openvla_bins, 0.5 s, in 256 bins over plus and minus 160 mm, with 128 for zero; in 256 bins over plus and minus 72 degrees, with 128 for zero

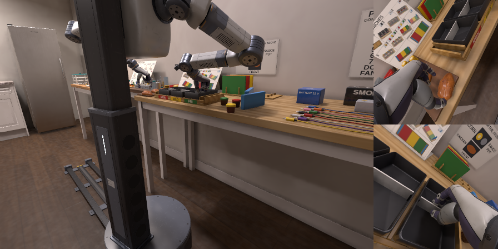R 87 -177 1115, 12 91 41, 71 -37 60, 0, tips 15 40 123, 23 54 125, 6 54 125, -10 43 56, -22 42 51. L -299 -278 1375, 3 95 30, -98 8 -19, 45, tips 15 -6 124, 15 -88 125, 6 -44 74, -10 -40 66, -21 -39 60. Base. Camera 1069, -4 -95 -30

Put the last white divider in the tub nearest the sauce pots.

128 128 128 128 128 128 39 128 121 129 128 135 127 128 134 128 128 126 133 128 126 133 128 128 128 128 128 128 120 128 128 128 128 128 128 128 128 128 128 128 128 128 128 128 128 128 128
